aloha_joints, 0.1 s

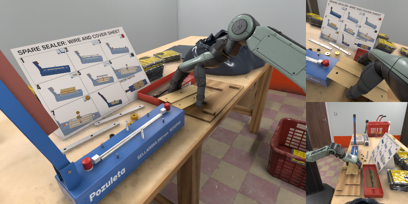R joints -49 8 106 24 -79 -1, 330 479 53, -31 19 -93, 49 87 2, 90, tips 19 1 150, 27 115 151, 5 105 149, -16 107 145. Torso joints 632. Base. Camera -239 406 352, 83 28 -48, 27 -96 -9
[-0.858, 0.146, 1.857, 0.425, -1.384, -0.024, 0.78, 0.019, 0.001, 0.150, 0.027, 0.115, 0.151, 0.005, 0.105, 0.149, -0.016, 0.107, 0.145, 0.632, 0.000, 0.000, 0.000]

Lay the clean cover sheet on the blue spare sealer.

[-0.859, 0.155, 1.877, 0.423, -1.410, -0.013, 0.64, 0.019, 0.016, 0.150, 0.027, 0.107, 0.152, 0.006, 0.102, 0.149, -0.016, 0.106, 0.145, 0.632, 0.000, 0.000, 0.000]
